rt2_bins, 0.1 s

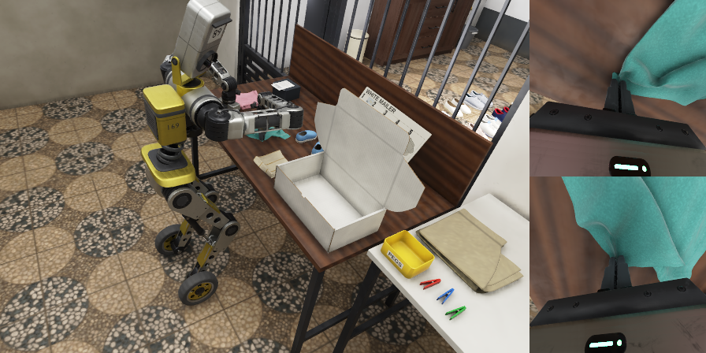R 399 24 793, 0 0 -100, 94 33 0, 2. L 312 208 793, 1 0 -100, 30 -95 0, 2. Base. Camera -437 -1236 1824, 44 63 -64, 86 -51 8

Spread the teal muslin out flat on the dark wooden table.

0 128 126 136 128 128 126 254 130 128 136 128 129 126 255 128 128 128
